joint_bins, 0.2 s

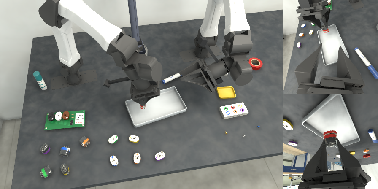R joints 43 5 108 45 79 -26, 303 -55 84, 13 38 -91, -95 32 -1, 30. L joints 7 -3 128 48 31 71, 281 104 154, -4 -86 -50, -88 27 -39, 44. Camera 788 -183 820, -56 15 -81, 26 97 -1

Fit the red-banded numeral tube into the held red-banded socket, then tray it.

128 128 129 127 128 128 67 128 128 128 128 128 128 150
